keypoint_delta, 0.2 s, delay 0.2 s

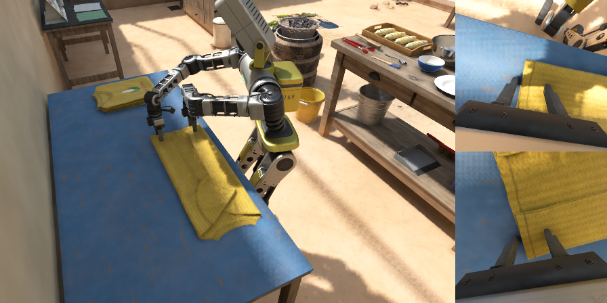R -348 980 1264, 4 100 -9, 44 -10 -89, 53. L -186 980 1343, 4 100 -8, 44 -9 -90, 53. Base. Camera 1795, 0 65 76, 100 0 0

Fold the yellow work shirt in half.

R500502499506500489498500505 L500502499499500504507500487 B500500500
